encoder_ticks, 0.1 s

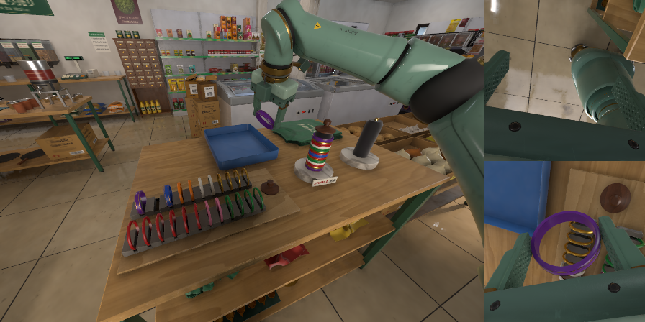R joints 134 38 -95 80 -125 117 69, 634 -256 259, 32 -8 -94, -88 -40 -27, 70. L joints 169 68 -129 109 164 -130 84, 433 378 230, -1 0 -100, 0 -100 0, 110. Torso joints 189. Base. Head -20 34. Camera 220 -30 419, 78 -28 -56, -34 -94 0
3573,2480,964,2961,623,3375,2833,70,3971,2822,577,3290,3911,569,2998,110,189,0,0,2048,1824,2433

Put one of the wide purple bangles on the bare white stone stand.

3622,2528,918,2963,588,3374,2737,61,3971,2822,577,3290,3911,569,2999,110,189,0,0,2048,1825,2433
